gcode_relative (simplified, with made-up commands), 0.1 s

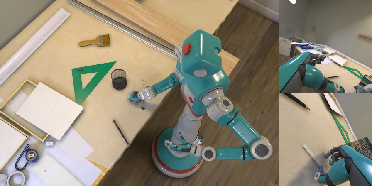R 278 -170 4, -1 0 -100, 76 -65 0, 12, tips 10 16 72, 11 46 73, 4 29 49, -6 27 44, -14 26 40. L 227 152 236, 18 -95 -25, -98 -16 -11, 63, tips 10 8 81, 14 -69 82, 3 -70 83, -8 -70 80, -19 -69 68. Camera 527 479 1510, -18 -41 -90, -92 39 0

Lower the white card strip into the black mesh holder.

T1 G91 G1 X0.0 Y-0.2 Z0.4 A0.0 B0.0 C0.0 S11.4
